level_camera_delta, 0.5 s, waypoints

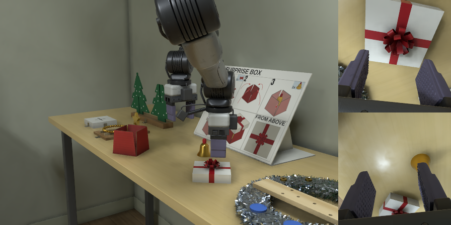R 35 242 1134, 0 100 1, 88 -1 47, 58. L 128 288 920, 0 100 0, 13 0 99, 64. Base. Camera 368, 0 20 98, 100 1 0

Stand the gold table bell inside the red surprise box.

R565547484500474500500 L500500500500500500500 B500500500
